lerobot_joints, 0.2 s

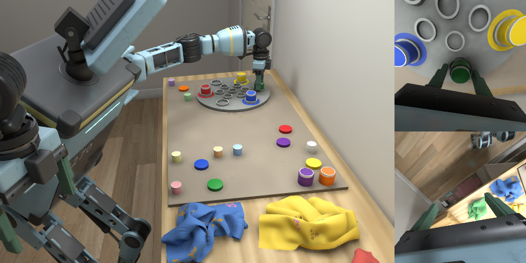R joints 40 119 23 112 130 -104 31, 342 -403 1125, 0 0 -100, 0 100 0, 110. L joints 118 69 -83 42 86 -91 -27, 482 720 852, 0 0 -100, 0 100 0, 57. Torso joints 331. Base. Camera 700 -668 1484, -30 79 -53, 95 32 -6
{"right_j1.pos": 40.2, "right_j2.pos": 119.4, "right_j3.pos": 23.0, "right_j4.pos": 112.1, "right_j5.pos": 130.1, "right_j6.pos": -104.3, "right_j7.pos": 31.4, "right_grip.pos": 100, "left_j1.pos": 117.9, "left_j2.pos": 69.2, "left_j3.pos": -82.5, "left_j4.pos": 42.2, "left_j5.pos": 86.3, "left_j6.pos": -91.2, "left_j7.pos": -27.1, "left_grip.pos": 51, "t1.pos": 330.5, "forward.pos": 0.0, "left.pos": 0.0, "turn_left.pos": 0.0}

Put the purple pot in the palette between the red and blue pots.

{"right_j1.pos": 40.1, "right_j2.pos": 119.1, "right_j3.pos": 22.8, "right_j4.pos": 112.4, "right_j5.pos": 129.9, "right_j6.pos": -104.2, "right_j7.pos": 31.5, "right_grip.pos": 100, "left_j1.pos": 122.0, "left_j2.pos": 69.4, "left_j3.pos": -85.7, "left_j4.pos": 43.1, "left_j5.pos": 86.7, "left_j6.pos": -92.9, "left_j7.pos": -26.4, "left_grip.pos": 51, "t1.pos": 332.6, "forward.pos": -0.1, "left.pos": 0.1, "turn_left.pos": 0.0}
